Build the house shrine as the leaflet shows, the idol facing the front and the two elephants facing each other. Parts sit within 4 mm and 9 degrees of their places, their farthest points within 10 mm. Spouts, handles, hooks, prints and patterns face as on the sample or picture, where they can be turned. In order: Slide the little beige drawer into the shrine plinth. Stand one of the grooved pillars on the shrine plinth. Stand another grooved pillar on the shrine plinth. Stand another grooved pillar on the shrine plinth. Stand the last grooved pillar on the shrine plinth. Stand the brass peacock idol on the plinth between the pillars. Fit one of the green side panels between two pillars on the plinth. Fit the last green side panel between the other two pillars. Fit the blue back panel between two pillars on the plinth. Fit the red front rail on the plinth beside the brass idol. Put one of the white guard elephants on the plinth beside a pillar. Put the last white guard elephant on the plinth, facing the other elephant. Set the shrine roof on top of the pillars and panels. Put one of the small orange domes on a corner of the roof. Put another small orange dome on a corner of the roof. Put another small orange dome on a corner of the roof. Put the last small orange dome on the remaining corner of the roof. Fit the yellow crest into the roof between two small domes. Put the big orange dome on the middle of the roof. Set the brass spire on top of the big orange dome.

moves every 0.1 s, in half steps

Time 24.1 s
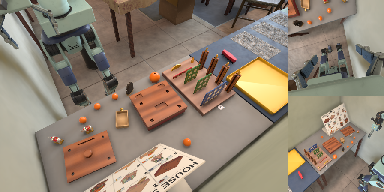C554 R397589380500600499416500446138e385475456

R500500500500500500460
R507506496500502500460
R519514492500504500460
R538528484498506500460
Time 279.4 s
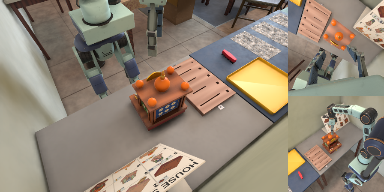C554 R507574353502600500478500402086e454478419

R494488509
hold
R500498500
hold
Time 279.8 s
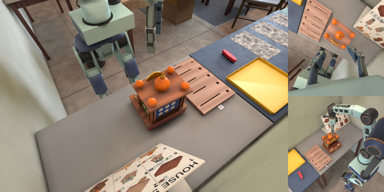C554 R506572354501600500478500402086e453478421

hold
hold
hold
hold
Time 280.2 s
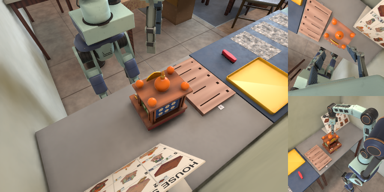C554 R506572354501600500478500402086e453478421

hold
hold
hold
hold
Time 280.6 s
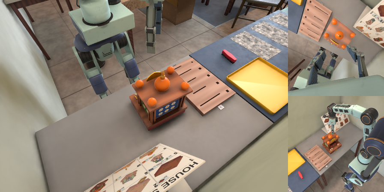C554 R506572354501600500478500402086e453478421

done
